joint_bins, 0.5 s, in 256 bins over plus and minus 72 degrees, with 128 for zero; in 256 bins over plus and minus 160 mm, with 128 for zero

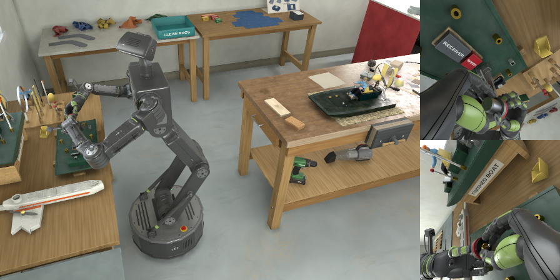R joints 3 39 2 113 92 -59 67, 443 -175 167, -1 100 -3, 86 -1 -51, 14, tips 15 32 125, 24 61 125, 6 60 125, -10 40 66, -22 39 60. L joints 70 27 -82 100 95 -40 152, 443 -126 165, 1 -100 4, 1 4 100, 27, tips 15 -26 125, 21 -68 125, 4 -67 125, -12 -68 122, -28 -70 109. Torso joints 462. Base. Camera 199 1538 1231, -25 -74 -62, -95 31 1

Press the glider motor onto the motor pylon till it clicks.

128 128 128 128 128 128 128 35 128 129 127 128 128 128 128 129 128 128 128 128 128 128 128 128 128 128 128 128 128 128 70 128 127 127 128 128 128 128 128 128 128 128 128 128 128 128 128 128 128 128
